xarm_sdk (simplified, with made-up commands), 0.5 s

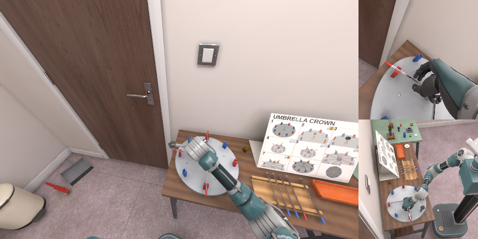R 500 88 63, 0 1 -100, 99 16 1, 15, tips 15 32 125, 24 62 125, 7 62 125, -10 40 62, -21 40 56. Base. Camera 132 27 638, 70 26 -67, 34 -94 0
arm.set_servo_cartesian([500.1, 88.1, 62.5, 179.7, -0.5, 99.3])
arm.set_gripper_position(130)
arm.move_thumb(14.5, 32.2, 124.7)
arm.move_index(23.9, 61.9, 125.3)
arm.move_middle(6.5, 61.8, 125.4)
arm.move_ring(-9.6, 40.5, 62.2)
arm.move_little(-21.3, 39.8, 55.5)
base.move(0.0, 0.0, 0.0)

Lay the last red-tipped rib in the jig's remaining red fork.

arm.set_servo_cartesian([499.8, 78.6, 99.1, 179.7, -0.5, 97.6])
arm.set_gripper_position(131)
arm.move_thumb(14.5, 31.9, 124.8)
arm.move_middle(6.5, 61.9, 125.3)
arm.move_ring(-9.6, 40.4, 65.6)
arm.move_little(-21.2, 38.5, 59.0)
base.move(0.0, -0.2, 0.0)
